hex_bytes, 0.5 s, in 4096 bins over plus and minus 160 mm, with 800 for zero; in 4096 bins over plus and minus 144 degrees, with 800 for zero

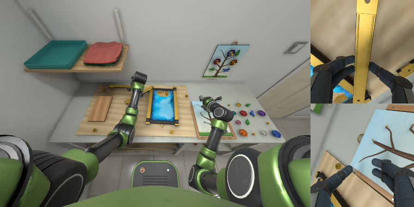R 360 638 443, 17 82 55, 51 41 -76, 39, tips 0 -28 146, 12 28 147, -12 27 147. L -136 669 562, 2 100 2, -63 0 78, 24, tips 0 20 143, 12 -22 145, -12 -21 146. Base. Head 0 55. Camera 1538, 0 82 57, 100 0 0

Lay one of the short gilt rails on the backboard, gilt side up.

803803802800800800B0B8008008008008008008008008001B565D81D8127FE973ED0800800800800800800800800800800800800800800
